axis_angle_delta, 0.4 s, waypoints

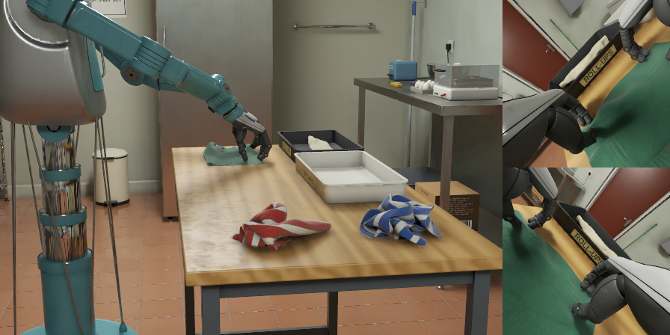R 587 -106 15, 1 0 -100, 99 14 1, 30, tips 15 25 124, 21 70 125, 4 70 125. L 593 81 14, 1 0 -100, -99 14 -1, 14, tips 16 -37 120, 21 -62 123, 4 -70 123. Base. Camera 305 -2220 437, 13 97 -21, 99 -13 -1

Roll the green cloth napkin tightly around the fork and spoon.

right position: 0.4 0.0 -0.1; rotation: -0.91 -0.37 0.19 0.1; gripper: 0.0; thumb: 0.2 2.6 -0.7; index: -0.1 -1.6 -0.4; middle: 0.0 -0.8 -0.2
left position: 0.5 -0.1 0.0; rotation: 0.29 -0.91 -0.29 0.1; gripper: 0.0; thumb: 0.1 -1.4 -0.4; index: -0.1 1.2 -0.3; middle: 0.0 1.0 -0.1
base: 0.0 0.0 0.0
